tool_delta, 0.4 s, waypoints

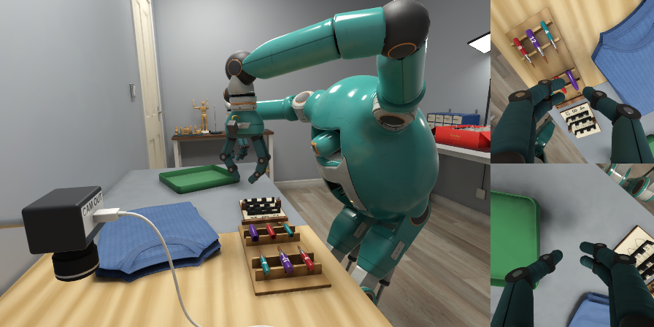R -44 222 1160, 0 100 0, 69 0 -72, 25, tips 0 -23 146, 12 19 147, -12 19 147. L -5 174 668, 0 100 0, -93 0 37, 25, tips 0 24 145, 12 -18 146, -12 -18 146. Base. Camera 365, -1 21 98, 100 4 0

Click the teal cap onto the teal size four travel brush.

R433576501500499484475t500512496i500490497m500490497 L571448567500500451489t500490497i500508498m500508498 B500500500
